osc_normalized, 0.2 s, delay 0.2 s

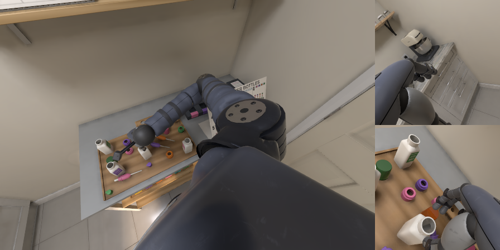R 441 -140 144, 0 0 -100, 99 -11 0, 49, tips 15 15 124, 23 79 126, 6 79 125, -10 41 66, -21 39 60. L 429 420 386, 32 11 -94, -88 -32 -34, 96, tips 15 12 123, 21 -106 124, 4 -106 125, -13 -107 122, -28 -104 102. Base. Head -54 55. Camera 93 -58 703, 34 -46 -82, -81 -59 0

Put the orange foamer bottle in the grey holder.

[-0.001, 0.002, -0.057, 0.002, 0.021, -0.001, 0.74, 0.000, 0.026, 0.000, 0.000, -0.003, 0.000, 0.000, 0.000, 0.000, 0.000, 0.000, 0.000, 0.000, 0.000, 0.000, 0.000, 0.000, 0.000, 0.000, 0.000, 0.000, -1.00, 0.000, 0.000, 0.000, 0.000, 0.000, 0.000, 0.000, 0.000, 0.000, 0.000, 0.000, 0.000, 0.000, 0.000, 0.000, 0.000, 0.000, 0.000, 0.000, 0.000]
